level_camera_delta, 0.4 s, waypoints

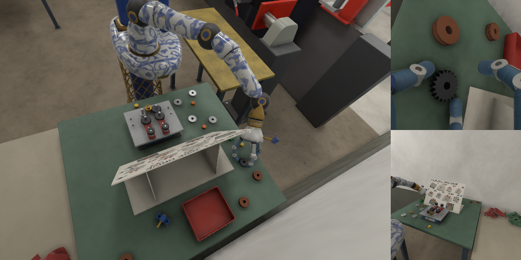R 299 698 286, -9 66 -74, -90 -37 -22, 62, tips 0 -38 146, 34 20 147, -33 19 147. Base. Camera 725, 10 85 52, 99 -12 0

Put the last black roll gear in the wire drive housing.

R500504498500500500488t500507501i492495500m508496500 B500500500
